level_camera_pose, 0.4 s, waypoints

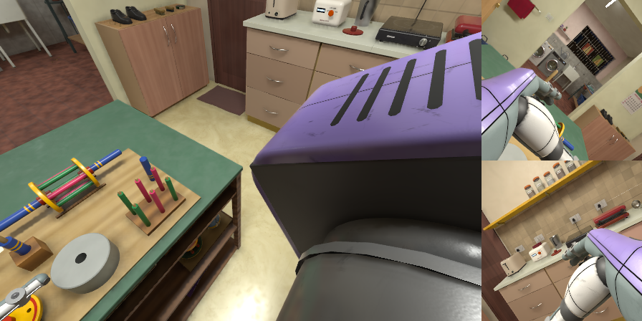R 341 217 395, -44 33 84, 80 -28 53, 96, tips 15 -12 123, 21 106 124, 4 106 125, -13 107 122. L -313 289 69, 14 12 98, 99 7 -15, 96, tips 15 12 123, 21 -106 124, 4 -106 125, -13 -107 122. Base. Head -55 47. Camera 556, 0 74 68, 100 0 0
R585554349456533584580472553096t500500500i500500500m500500500r500500500 L422572267514512598599507485096t500500500i500500500m500500500r500500500 B500500500 E500500

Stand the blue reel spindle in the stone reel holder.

R585554348456533584580472553096 B502488493
